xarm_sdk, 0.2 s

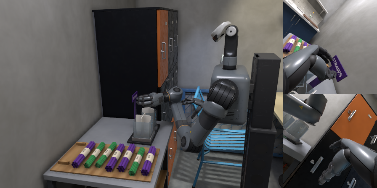R 295 -271 61, 78 1 -62, 62 0 78, 96, tips 17 -13 122, 29 106 123, 6 107 125, -18 107 121. L 523 29 224, 99 8 -8, 8 -100 2, 38, tips 17 -19 124, 26 -73 125, 6 -74 125, -13 -40 66. Base. Camera 76 1253 663, 32 -90 -30, -94 -33 -4
right.set_servo_cartesian([294.9, -271.3, 60.8, 128.5, -0.4, 90.7])
right.set_gripper_position(850)
right.move_thumb(16.9, -12.7, 121.9)
right.move_index(29.1, 106.0, 123.5)
right.move_middle(5.6, 107.0, 124.6)
right.move_ring(-18.0, 106.8, 121.1)
left.set_servo_cartesian([522.6, 28.6, 223.7, 168.8, -85.1, 15.9])
left.set_gripper_position(334)
left.move_thumb(17.1, -19.4, 124.0)
left.move_index(25.9, -73.3, 124.9)
left.move_middle(5.6, -73.8, 124.6)
left.move_ring(-13.1, -40.4, 66.3)
base.move(0.0, 0.0, 0.0)

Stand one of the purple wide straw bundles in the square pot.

right.set_servo_cartesian([292.1, -271.4, 61.7, 128.3, -0.4, 90.7])
right.move_thumb(16.8, -12.7, 121.9)
left.set_servo_cartesian([519.4, 28.4, 225.3, 168.3, -85.3, 16.5])
left.set_gripper_position(337)
left.move_thumb(17.1, -19.5, 124.0)
left.move_index(25.6, -73.5, 124.9)
left.move_ring(-13.2, -40.4, 66.4)
base.move(-32.4, 0.2, -0.7)
